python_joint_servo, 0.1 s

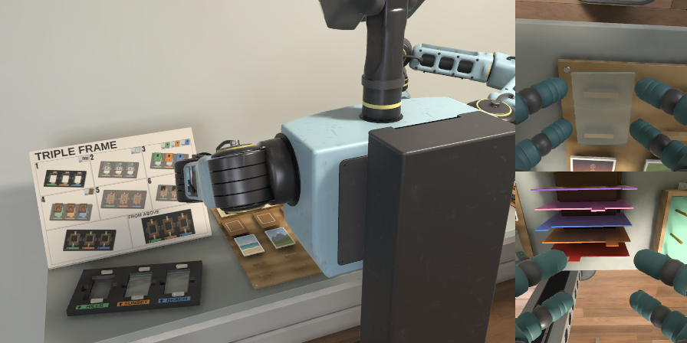R joints 103 68 -88 120 -79 99 -36, 400 -256 240, 0 0 -100, 0 -100 0, 45, tips 19 -31 115, 19 30 114, -19 30 114, -19 -30 114. L joints 67 11 -96 110 65 -88 13, 294 -42 27, 0 0 -100, -4 100 0, 45, tips 19 31 115, 19 -31 114, -19 -30 115, -19 31 114. Torso joints 697. Base. Camera -619 423 726, 86 -27 -42, -32 -95 -5
right.servo_j([1.789, 1.180, -1.540, 2.099, -1.379, 1.730, -0.634])
right.gripper.move(0.045)
right.move_thumb(0.019, -0.031, 0.115)
right.move_index(0.019, 0.030, 0.114)
right.move_middle(-0.019, 0.030, 0.114)
right.move_ring(-0.019, -0.030, 0.114)
left.servo_j([1.171, 0.200, -1.680, 1.924, 1.135, -1.535, 0.226])
left.gripper.move(0.045)
left.move_thumb(0.019, 0.031, 0.115)
left.move_index(0.019, -0.031, 0.114)
left.move_middle(-0.019, -0.030, 0.115)
left.move_ring(-0.019, 0.031, 0.114)
torso.move(0.697)
base.move(0.000, 0.000, 0.000)

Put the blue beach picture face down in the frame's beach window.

left.servo_j([1.153, 0.207, -1.701, 1.895, 1.111, -1.505, 0.203])
left.move_thumb(0.019, 0.030, 0.115)
